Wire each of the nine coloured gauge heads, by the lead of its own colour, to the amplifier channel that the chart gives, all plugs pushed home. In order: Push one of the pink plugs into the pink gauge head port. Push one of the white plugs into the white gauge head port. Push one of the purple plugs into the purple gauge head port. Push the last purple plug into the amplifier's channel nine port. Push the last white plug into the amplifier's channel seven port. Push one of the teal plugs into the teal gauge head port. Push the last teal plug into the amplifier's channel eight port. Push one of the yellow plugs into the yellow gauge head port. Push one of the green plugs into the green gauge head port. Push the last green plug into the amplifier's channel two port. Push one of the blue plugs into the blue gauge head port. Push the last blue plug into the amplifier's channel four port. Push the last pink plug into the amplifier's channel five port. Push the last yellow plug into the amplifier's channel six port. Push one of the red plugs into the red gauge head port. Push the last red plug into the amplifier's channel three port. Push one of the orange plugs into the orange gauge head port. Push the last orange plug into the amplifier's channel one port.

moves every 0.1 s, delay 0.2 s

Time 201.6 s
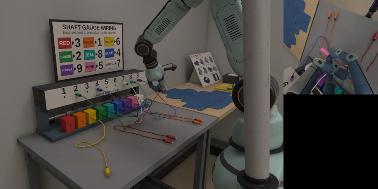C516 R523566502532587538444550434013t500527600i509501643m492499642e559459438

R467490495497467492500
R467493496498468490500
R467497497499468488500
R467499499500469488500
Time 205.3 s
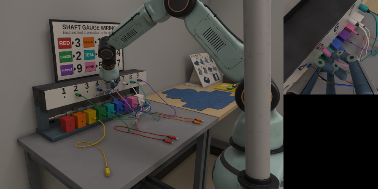C516 R461567515494581559584536460015t500527600i508506644m492504643e534476445

R500502501t500501501
R504503498t500501502
R503502498
Ri486496492m512497493
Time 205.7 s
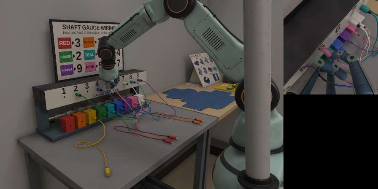C516 R460567516494581559584536460016t500527600i508507644m492505643e534476445

R500500500
hold
Rt500499498i504503499m493504501
Ri507504499m493504499
Ri507504499m493505499
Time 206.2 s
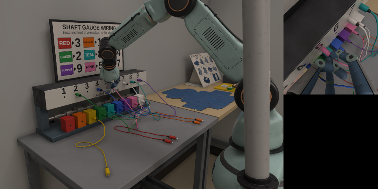C516 R461567515493581559584536460014t500528602i509502643m492500642e535476445

Ri508505500m492506501
Rt500501501i503503503m496504504
Rt500501502i500502503m501502503
Ri497500502m503501502
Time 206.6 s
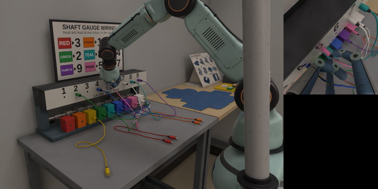C516 R461567515493581559584536460025t500528600i516507642m485505641e535476445

Ri498500502m502501502
hold
hold
hold
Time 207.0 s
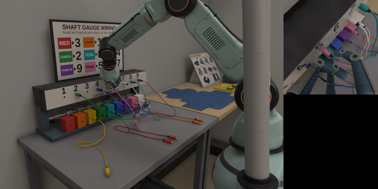C516 R461567515493581559584536460027t500529602i516509646m485509646e535476445

hold
hold
R507496494
R514493487500501500500
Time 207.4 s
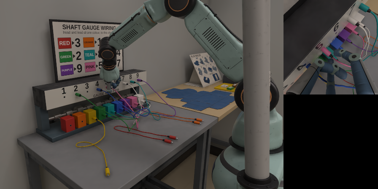C516 R461567515493581559584536460027t500528602i516509647m485509646e535476445

R520491478499506501500
R522491472499512501500
R519493469498522503500
R515497469497531505500
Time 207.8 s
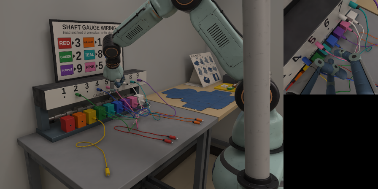C516 R468564508496581559581537455027t500529602i515509647m485509646e539471442

R511501468496535506500
R508503469497536507500
R506504469498536507500
R504505470499535508500
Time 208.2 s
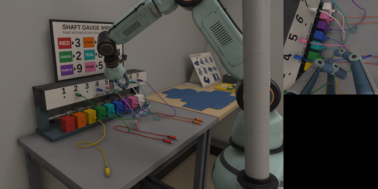C516 R474563496511583554556540427027t500528602i515509647m485509646e539469437

R503507470500536509500
R502507470502536509500
R501507471503535508500
R500508471503536508500
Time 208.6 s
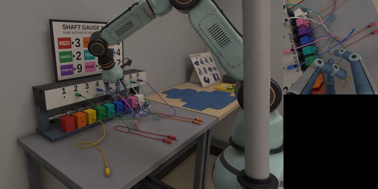C516 R477565482528587541499543410027t500529602i515509647m485509646e535472436

R499509471504536507500
R499509472505535506500
R498510472506535505500
R498510471506536504500
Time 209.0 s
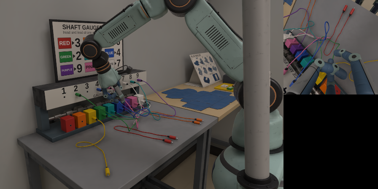C516 R478569468536588529449545427027t500529602i515509647m485509646e531474434

R498510471505536502500
R497511472504536501500
R496512472502536500500
R497512472501536500500
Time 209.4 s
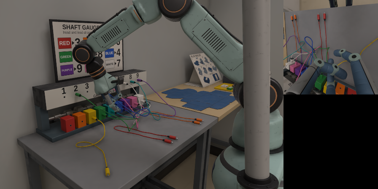C516 R477573457543588518420547462027t500529602i515509647m485509646e527478433

R497513471500537499500
R496513472499536499500
R496515471499536500500
R496516470499536500500
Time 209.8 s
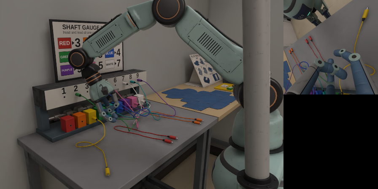C516 R476579442547588492414548516027t500529602i515509647m485509646e522483433

R496516470499535500500
R495518470499536500500
R495520470499536500500
R495522470499535500500
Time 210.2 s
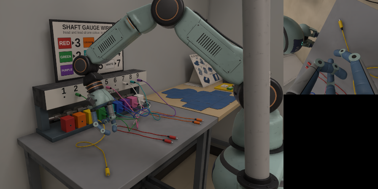C516 R474586428537587468434549557027t500528602i515509647m485509646e522484435

R496522473499531501500
R497521478499526501500
R498520484500516501500
R499519489500508501500
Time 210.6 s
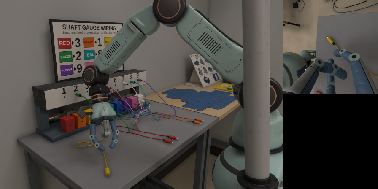C516 R471595416518587454469550581027t500529602i515509647m485509646e523482434

R500511495
R500504499
hold
hold
